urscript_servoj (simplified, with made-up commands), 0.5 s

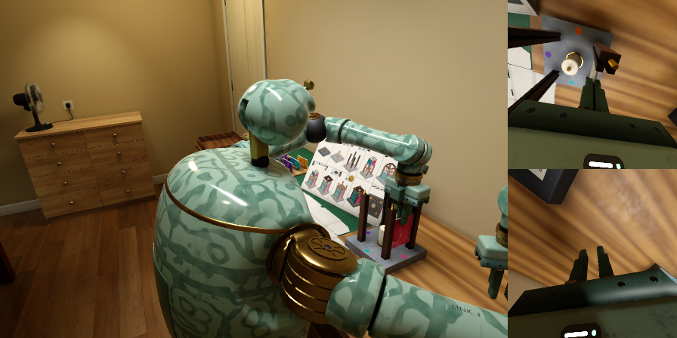R joints 85 48 -62 101 135 -138 -130, 513 -270 140, -1 -2 -100, -78 62 0, 18. L joints 114 11 -102 79 136 -101 102, 535 21 149, 0 0 -100, 7 -100 0, 2. Torso joints 259. Base. Camera -121 -568 660, 31 87 -39, 93 -36 -6
right: servoj([1.4829, 0.8408, -1.0861, 1.7635, 2.3493, -2.4157, -2.2646])
right: rq_move(212)
left: servoj([1.9940, 0.1869, -1.7759, 1.3832, 2.3710, -1.7611, 1.7756])
left: rq_move(251)
set_torso([0.259])
set_base([0.000, 0.000, 0.0000])

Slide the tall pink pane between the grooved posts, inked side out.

left: servoj([1.9444, 0.1880, -1.7871, 1.3935, 2.3036, -1.7127, 1.7658])
left: rq_move(255)
set_base([0.000, 0.000, -0.0001])
